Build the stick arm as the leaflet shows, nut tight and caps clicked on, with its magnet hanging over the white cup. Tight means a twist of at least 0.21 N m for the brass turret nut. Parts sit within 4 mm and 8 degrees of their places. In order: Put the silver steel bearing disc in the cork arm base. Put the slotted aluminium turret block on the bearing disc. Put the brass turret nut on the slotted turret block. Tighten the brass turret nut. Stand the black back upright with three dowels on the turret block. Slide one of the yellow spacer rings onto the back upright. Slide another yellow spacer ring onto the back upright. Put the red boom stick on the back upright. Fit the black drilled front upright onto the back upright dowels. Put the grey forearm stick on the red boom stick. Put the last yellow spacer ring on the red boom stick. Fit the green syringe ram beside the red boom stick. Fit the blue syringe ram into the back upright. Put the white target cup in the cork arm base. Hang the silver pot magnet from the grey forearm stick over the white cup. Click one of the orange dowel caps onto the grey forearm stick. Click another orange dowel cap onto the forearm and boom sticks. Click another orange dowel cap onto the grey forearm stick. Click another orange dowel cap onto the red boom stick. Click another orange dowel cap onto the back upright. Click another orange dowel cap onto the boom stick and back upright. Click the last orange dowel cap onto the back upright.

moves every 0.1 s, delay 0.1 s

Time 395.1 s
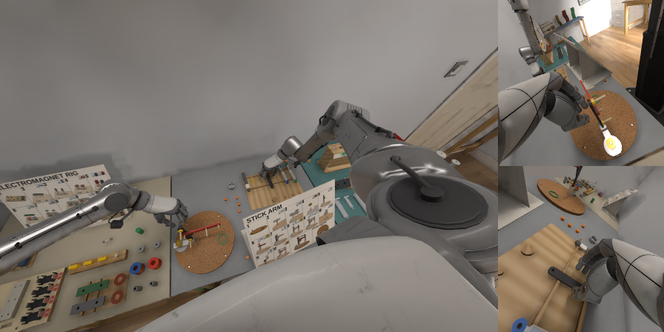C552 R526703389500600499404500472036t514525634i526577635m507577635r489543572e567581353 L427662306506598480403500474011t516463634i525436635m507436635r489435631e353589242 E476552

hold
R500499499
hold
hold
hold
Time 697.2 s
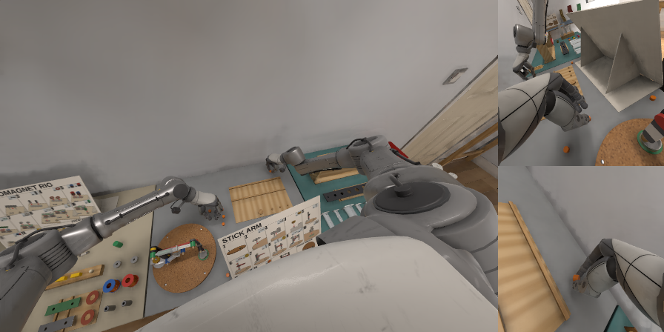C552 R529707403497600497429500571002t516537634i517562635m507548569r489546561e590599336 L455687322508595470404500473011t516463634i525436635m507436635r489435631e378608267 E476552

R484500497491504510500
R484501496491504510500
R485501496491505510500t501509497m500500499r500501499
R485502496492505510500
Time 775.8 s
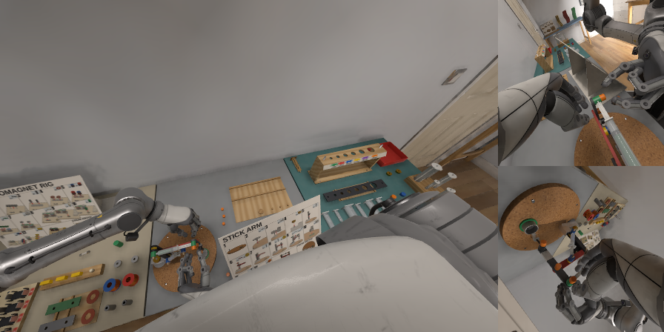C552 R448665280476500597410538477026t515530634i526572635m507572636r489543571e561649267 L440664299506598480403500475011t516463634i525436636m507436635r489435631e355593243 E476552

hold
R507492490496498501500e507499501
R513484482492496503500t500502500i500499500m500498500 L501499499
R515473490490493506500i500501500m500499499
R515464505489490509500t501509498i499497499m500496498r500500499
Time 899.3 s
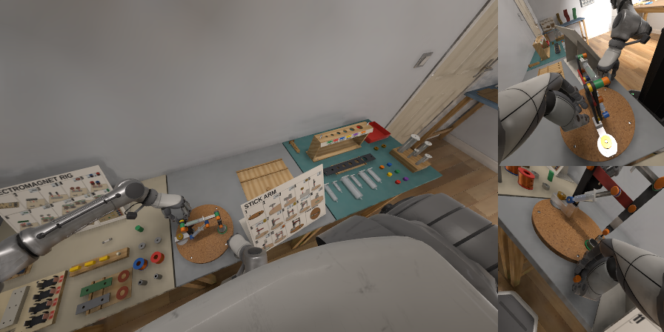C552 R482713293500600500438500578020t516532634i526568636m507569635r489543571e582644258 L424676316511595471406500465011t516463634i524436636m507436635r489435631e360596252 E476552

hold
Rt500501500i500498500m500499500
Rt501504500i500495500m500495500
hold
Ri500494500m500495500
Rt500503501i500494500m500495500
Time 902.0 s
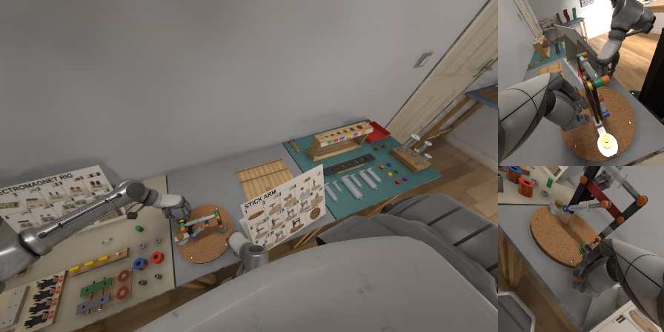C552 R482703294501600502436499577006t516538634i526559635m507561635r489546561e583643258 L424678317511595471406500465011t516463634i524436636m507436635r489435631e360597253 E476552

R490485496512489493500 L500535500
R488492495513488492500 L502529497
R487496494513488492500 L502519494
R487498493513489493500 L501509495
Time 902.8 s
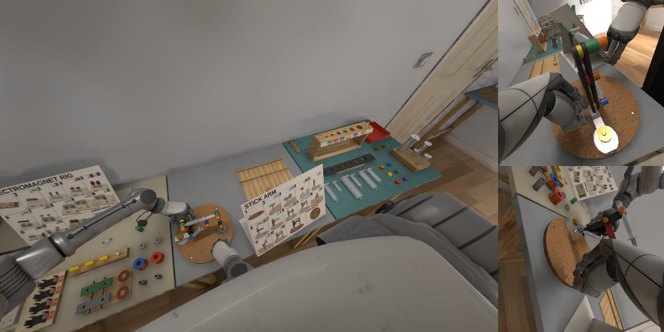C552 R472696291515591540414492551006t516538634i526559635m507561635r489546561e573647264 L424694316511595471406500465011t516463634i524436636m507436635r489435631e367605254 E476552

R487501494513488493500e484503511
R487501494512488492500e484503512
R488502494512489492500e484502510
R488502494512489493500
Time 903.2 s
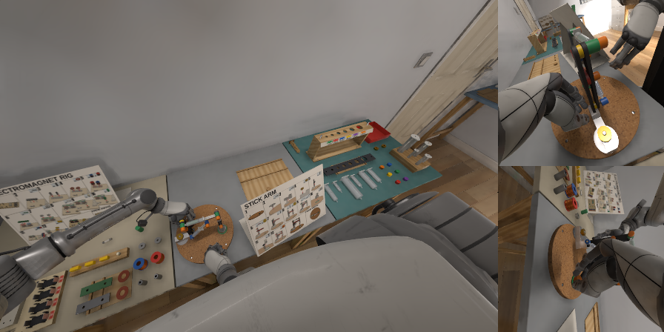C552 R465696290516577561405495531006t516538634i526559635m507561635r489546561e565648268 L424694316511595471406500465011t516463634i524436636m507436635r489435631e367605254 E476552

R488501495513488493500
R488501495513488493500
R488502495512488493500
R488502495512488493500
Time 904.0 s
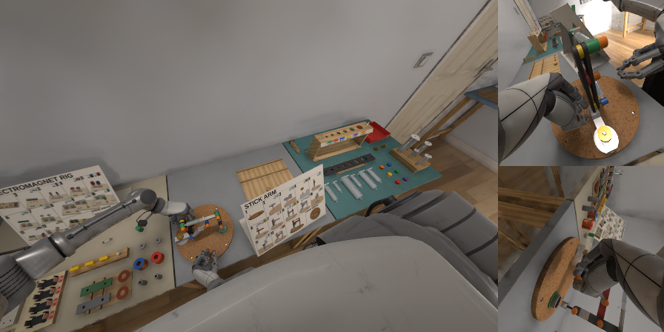C552 R454697287505547588401510500006t516538634i526559635m507561635r489546561e554649273 L424694316511595471406500465011t516463634i524436636m507436635r489435631e367605254 E476552

R489501496512488493500
R489502497512488493500
R489502496513488492500
R489501497513488492500e486498511
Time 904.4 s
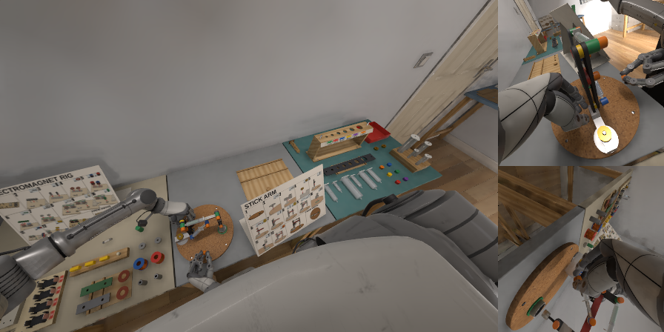C552 R448697286493530595404523486006t516538634i526559635m507561635r489546561e549649277 L424694316511595471406500465011t516463634i524436636m507436635r489435631e367605254 E476552

R489502498512489493500e487498513
R489502501512489493500
R488501504512488493500
R488501512512488493500
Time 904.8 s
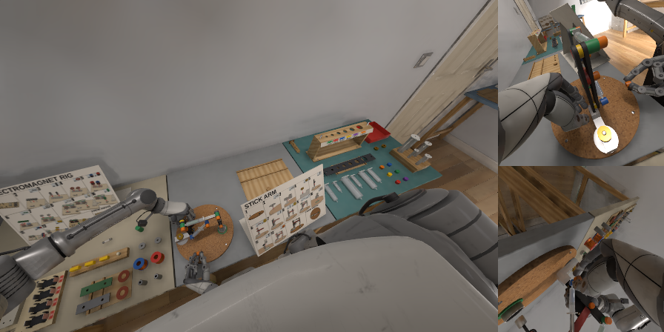C552 R443697285479513597410537476006t516538634i526559635m507561635r489546561e544648281 L424694316511595471406500465011t516463634i524436636m507436635r489435631e367605254 E476552

R488501519512489493500
R490500522507493495500
R492499520502498498500
R496499512500500500500 L502499499
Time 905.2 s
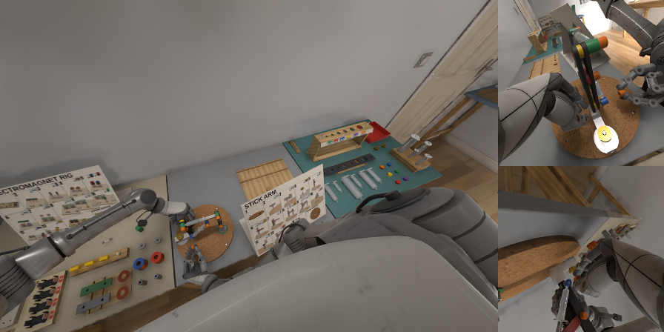C552 R437697292466500594419550470006t516538634i526559635m507561635r489546561e540646289 L424694316511595471406500465011t516463634i524436636m507436635r489435631e367605253 E476552

R500499504
Rt501510497i499496499
hold
hold
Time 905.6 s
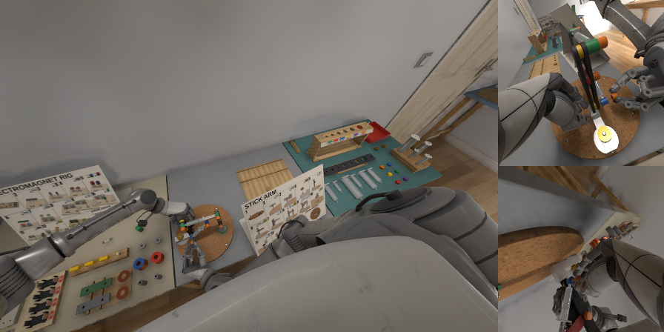C552 R435697295466500594419550470006t516538634i526560636m507561635r489546561e540645291 L425694316511595471406500465011t516463634i524436636m507436635r489435631e367605254 E476552

R500501502 L502499497
R500502504 L502499495
R500502505 L502499496
R500502506
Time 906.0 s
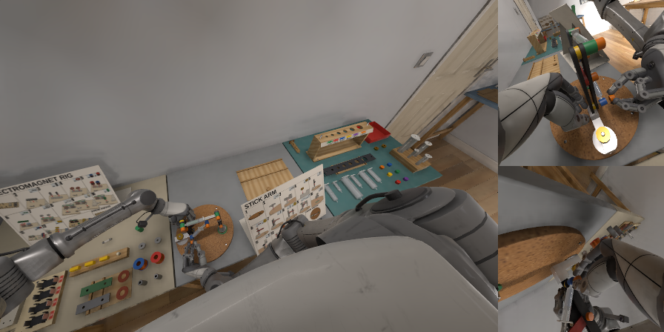C552 R435698296466500594419550470006t517538634i526560636m507561635r489546561e539645291 L425694315511595471406500465011t516463634i524436636m507436635r489435631e366605253 E476552

R500502505
hold
R500500500
hold
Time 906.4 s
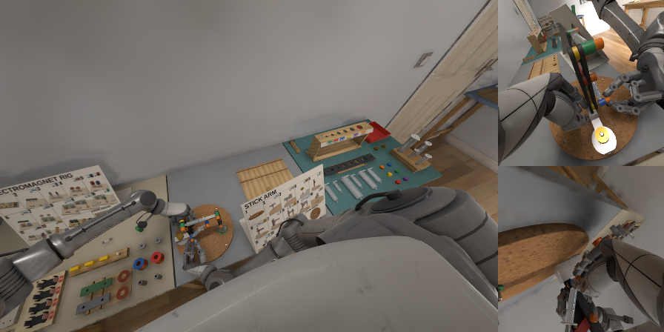C552 R435699298466500594419550470006t516538634i526560636m507561635r489546561e539645292 L425694315511595471406500465011t516463634i524436636m507436635r489435631e366605252 E476552

R500498500
hold
R501498500
R502499500
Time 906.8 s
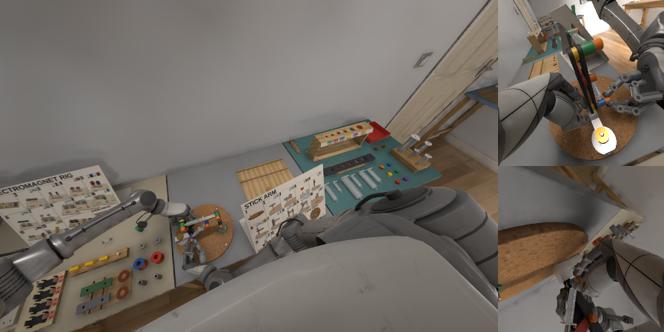C552 R434699299466500594419550470006t516538634i526560636m507561635r489546561e539645292 L425694315511595471406500465011t516463634i524436636m507436635r489435631e366605253 E476552

hold
R502500501
hold
R501500500
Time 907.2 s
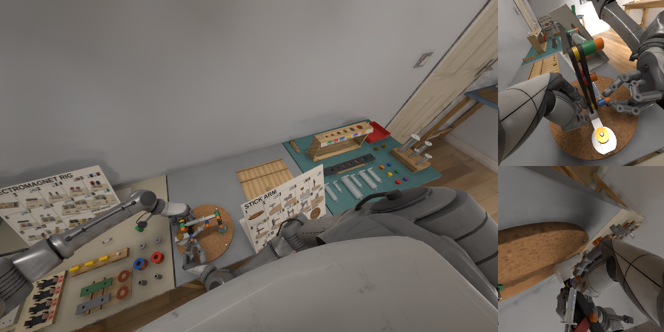C552 R435699299466500594419550470006t517538634i526560636m507561635r489546561e539645292 L425694315511595471406500465011t516463634i524436636m507436635r489435631e366605253 E476552

R500500500
hold
R500499500
hold
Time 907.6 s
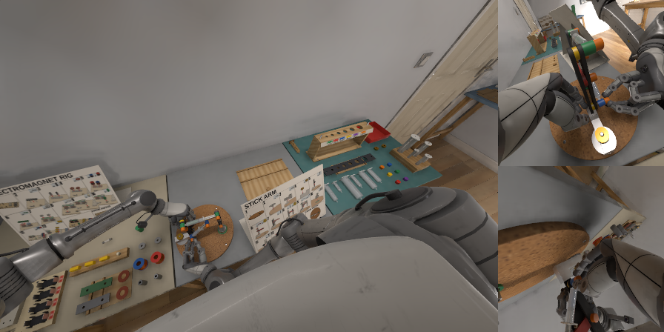C552 R434699299466500594419550470006t516538634i526560636m507561635r489546561e539645292 L425694315511595471406500465011t516463634i524436636m507436635r489435631e366605253 E476552

R500499501
hold
R501499501
hold
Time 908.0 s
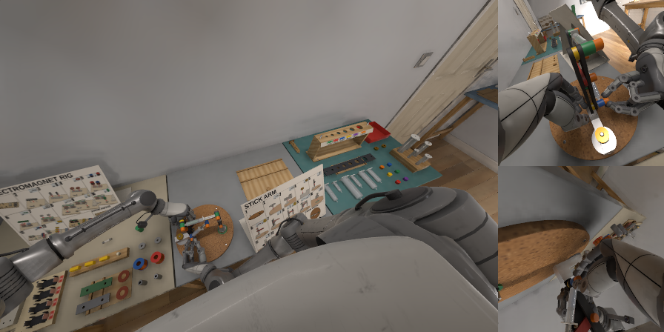C552 R434699299466500594419550470006t516538634i526559636m507561635r489546561e539645292 L425694315511595471406500465011t516463634i524436636m507436635r489435631e366605253 E476552

hold
hold
hold
hold
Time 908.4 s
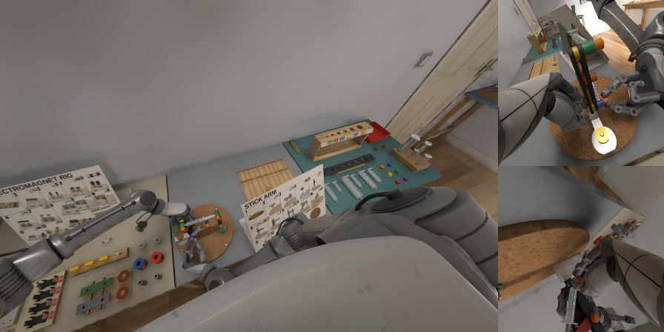C552 R434699300466500594419550470006t516538634i526559636m507561635r489546561e539645292 L425694315511595471406500465011t516463634i524436636m507436635r489435631e366605253 E476552

hold
R501499500 L501499499
R500499501t503518494i498492497m499491496r500500501 L501499498
R500500502t504527489i497487495m499486493 L502499498
R500500503t504530487i496486494m499485492 L502499498
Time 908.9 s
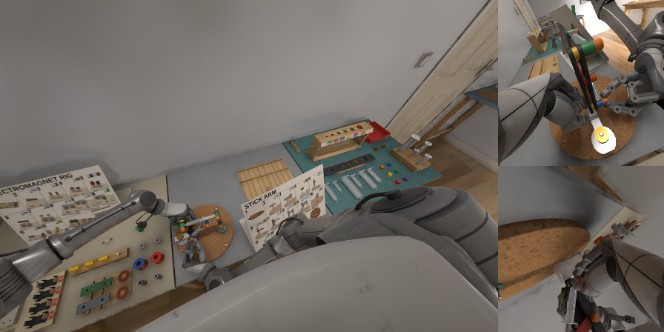C552 R434699300466500594419550470005t517539634i526558635m507560635r489546561e538644293 L425694315511595471406500465011t516463634i524436636m507436635r489435631e366605252 E476552

R500499503t504531486i496486494m499485492r500500499 L502499497i501500499
R500499504t504531486i496487495 L502499496
R499499505t504531486 L503499496500501500500
R499499506t504531486 L503499495
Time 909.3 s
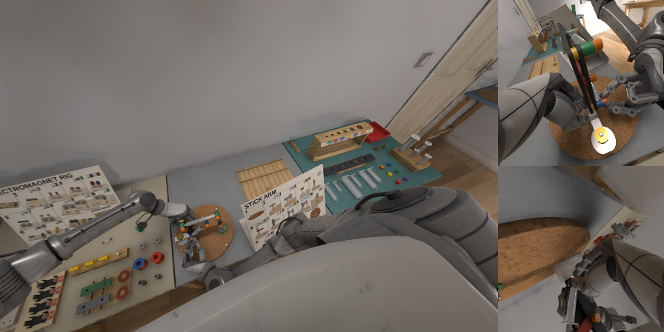C552 R434699300465500594419550470004t517539634i526558635m508560635r489546561e538644293 L425694314511595472407500464011t516463634i524436635m507436635r489435631e366605252 E476552

R499500506t504530486 L503499494
R499499506t504530486 L503499494
Rt504531486 Li502500501
Rt504531486m498487494
Rt504531486
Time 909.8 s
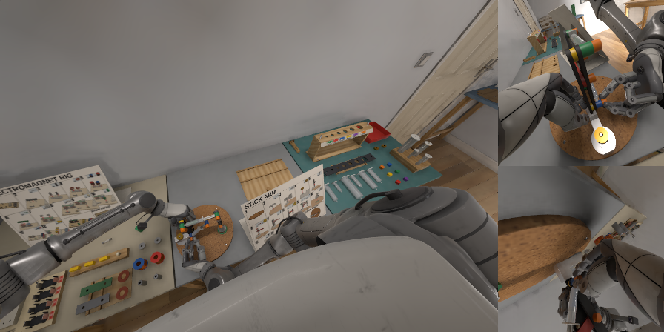C552 R433699301465500594419550470004t517539634i526558635m508559634r489546560e538644293 L425694314511595472406500465011t516463634i524436635m507436635r489435631e365605251 E476552

Rt504531486
Rt504531486 Li503499500
Rt504531486
Rt504531486
R500499506t504531486 L504500493
Rt504531486 Li502499501
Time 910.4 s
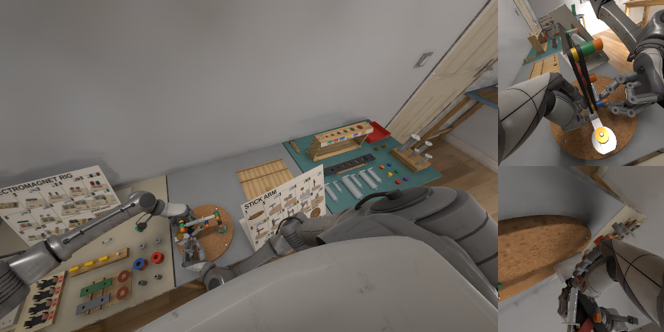C552 R434699301465500594419550470004t517539634i526558635m507559634r489546560e538644293 L425694314511596473407500464010t516463634i525437635m507436635r489435631e365605251 E476552

R499499506t504531486
Rt504531486
Rt504531486 L503500492i503498501
Rt504531486m498488495 Li503497501
Rt504531486
Rt504531486m499488495 L504500492
Rt504531486m501490496 L504500493i503497500
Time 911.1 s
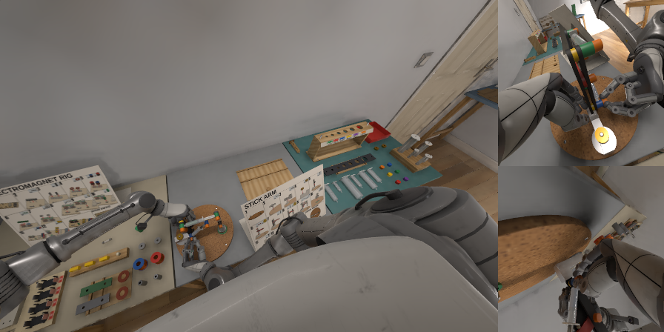C552 R433699301465500594419550470003t517539634i526557635m505558633r489546560e538644293 L425694314511596473407500464010t516463634i525437636m507436635r489435631e365605251 E476552

R500499504t504531486 L503500494
R501499502t504531486m500490496 L502500496
R502499500t504531486e497499503 L502499498
R502499498t503524491i497490496m499491497 L502499499
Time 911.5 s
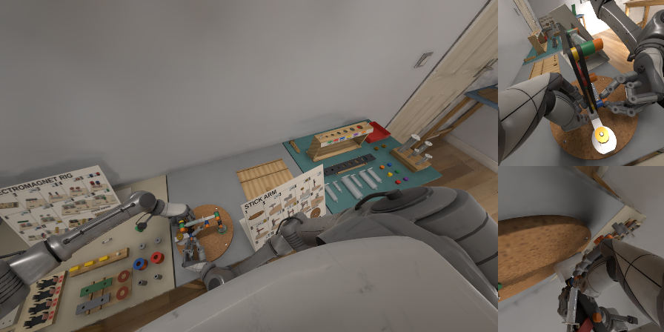C552 R434699300465500594419550470003t517539634i526558636m507559634r489546560e539644293 L425694314511595472407500464011t516463634i525436635m507436635r489435631e366605251 E476552

R502499498t501508498i499496499m500496499 L502499499i501498501
Rt500499500i500500499m500499499 Li501498501
Ri500500499m500500499
Rt500500499i500500499 Li500498501
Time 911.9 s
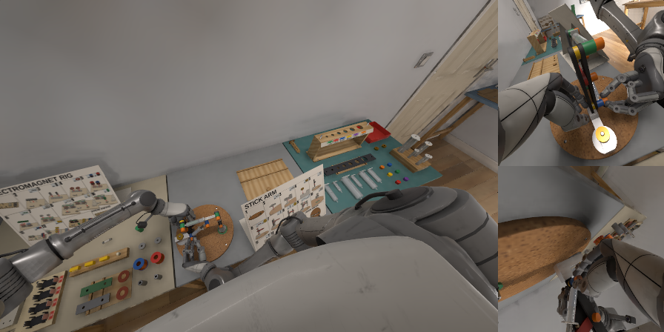C552 R434699300466500594419550470006t516538634i526559636m507560635r489546560e538644293 L425694315511595472406500465011t516463634i526436635m507436635r489435631e366605252 E476552

Rt500500499i500501500m500500499
Rt500498499i499503500m501502499
Rt499494500i500508500m501507500r500499503 Li500498500
Rt498491501i500514500m500512500r500498506
Rt499494501i500510500m499511501r500497507 Li500499500
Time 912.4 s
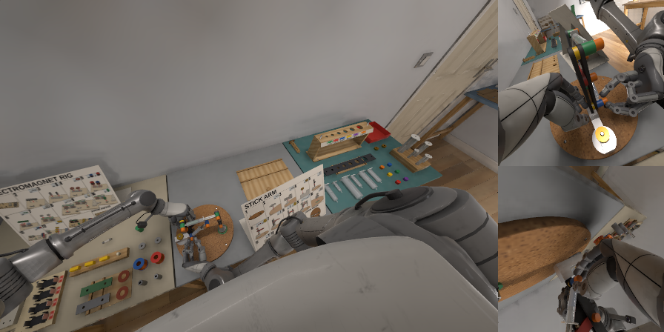C552 R434699300466500594419550470016t516533633i526565635m508565634r489545562e538644293 L425694315511595471406500465011t516463634i526436636m507436635r489435631e366605252 E476552

Rt500498501i499504500m499505501r500498507 Li500499500
Rt500501500m500500501
R501499499m500498500r500500503 L501499500i500499501
R502500496 L500499502
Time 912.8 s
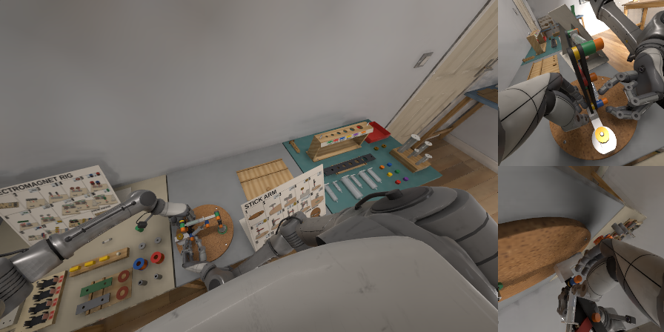C552 R434699300466500594419550470027t515529634i525572635m507573636r489543570e538644293 L425694315511595471406500465011t516463634i525436635m507436635r489435631e366605252 E476552

R504500492 L500499503
R505499489 L500499502i499501499
R506499488r500500501
R504499492
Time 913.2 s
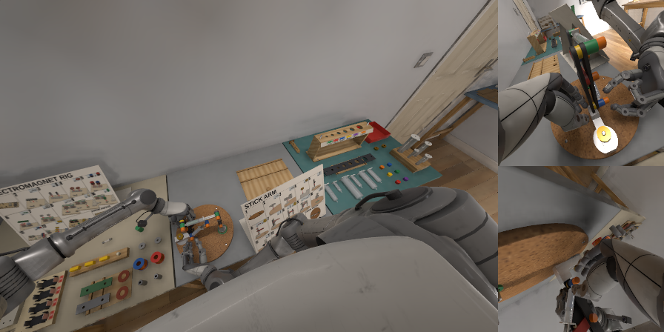C552 R435699297465500594419550470026t515529634i525572635m507572635r489543571e539645291 L424694316511595471406500465011t516463634i525435636m507436635r489435631e367605253 E476552

R502499497
hold
hold
R505492489 L513499507
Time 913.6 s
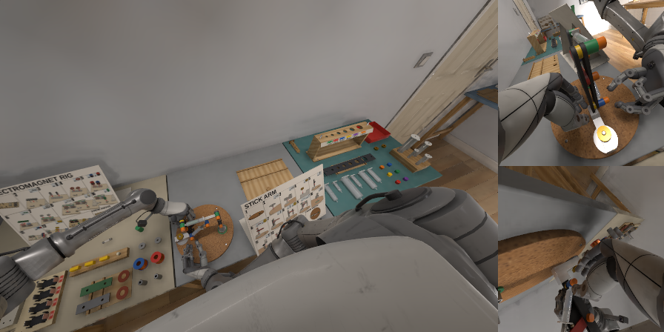C552 R436699296466500594419550470026t515529634i525572635m507572635r489543572e539645291 L424694316511595471406500465011t516463634i524436635m507436635r489435631e367605253 E476552

R508483479t500498500i500502500m500502500 L525499514
R510477478t499495500i500505500m500506500 L536499517e518505524
R509474483t499492500i500508500m500509500 L541499516
R507472486t498490500i500510500m500510500 L544499516
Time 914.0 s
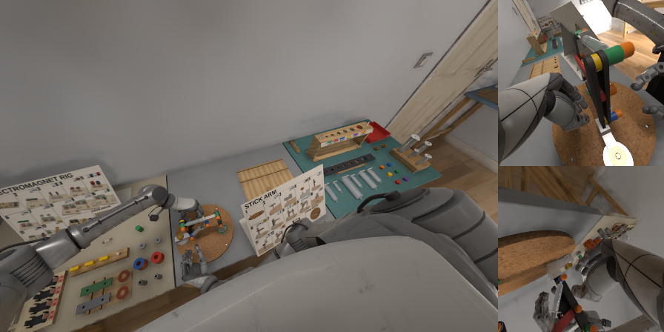C552 R439690288465501594419550470036t514525634i525576635m507577635r489543572e544646288 L438694323511595471406500466011t516463634i524436635m507436635r489435631e373608262 E476552

R505471486t499491500i500509500m500509500e505501499 L543499514
R505470486e504501499 L539499511
R505472488e504501497 L533500507501501500500
R504482492e502500497 L522499499
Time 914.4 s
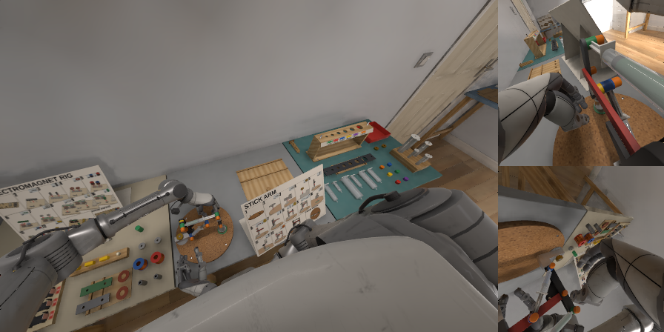C552 R440679282465501594419550469052t513517634i525585635m507586635r489543572e546646287 L453694327511595471406500466011t516463634i524436635m507436635r489435631e380610267 E476552

L512499492
L504499492
hold
hold
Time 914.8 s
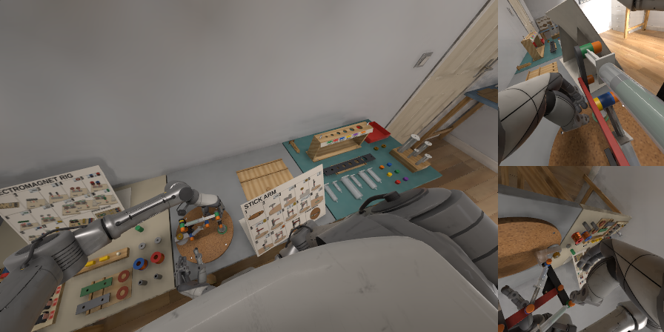C552 R441676281465500594419550470053t513516634i525585635m507586635r489543572e547647287 L457694326510595471406500466011t516463634i524436635m507436635r489435631e382611268 E476552

L501500499
R501499499
hold
hold
hold
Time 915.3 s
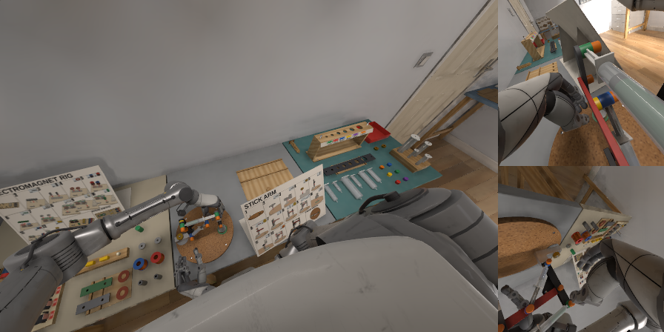C552 R441676281466500594419550470053t513516634i525585635m507586635r489543572e546647287 L457694325511595471406500466011t516463634i524436635m507436635r489435631e382612268 E476552

hold
hold
L500499500
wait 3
L501500498
L502500496
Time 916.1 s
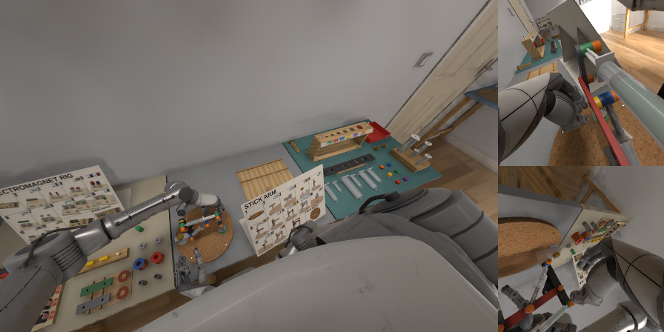C552 R441676281465500594419550470053t513516634i525585635m507586635r489543572e547647287 L457694326511595471406500466011t516463634i524436635m507436635r489435631e382611268 E476552

L502499496
L502499496
L502499496
L502499496
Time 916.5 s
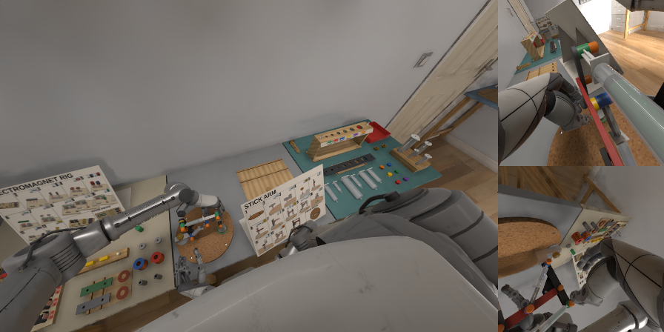C552 R441676281465500594419550470053t513516634i525585635m507586635r489543572e547647287 L457695324511595471406500466011t516463634i524436635m507436635r489435631e382612267 E476552

hold
hold
hold
R502490495 L500499502
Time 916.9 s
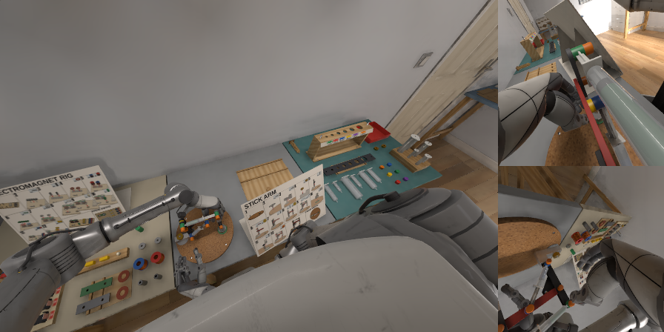C552 R441676281465500594419550470053t513516634i525585635m507586635r489543572e547647287 L457694323511595471406500466011t516463634i524436635m507436635r489435631e381612267 E476552

R504480490 L499498505
R505476488 L497495511
R505476488 L494491516t500502500i501498500m500498500r500498500
R505476489 L491485519t499506500i501495500m500494500r500495500
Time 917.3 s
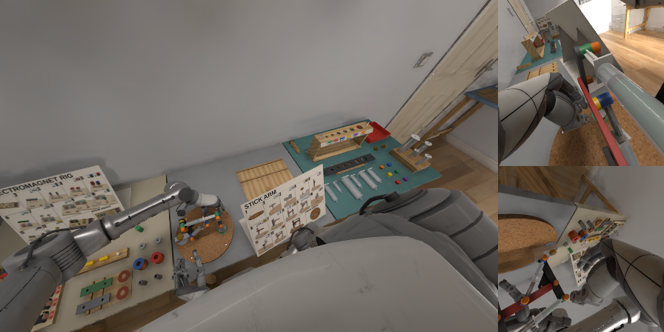C552 R442670278465501594419550470053t513516634i525585635m507586635r489543572e548647285 L456694326511595471406500466011t516463634i524436635m507436635r489435631e382611268 E476552

R505476489e499502495 L488477519t499509500i500492500m500491500r500491500
R505477488e498502495 L484466513t498510500i500490500m500489500r500490500
R504478489e498501494 L481456504t498511500i500489500m500489500r500489500
R503486492e498500496 L478450499
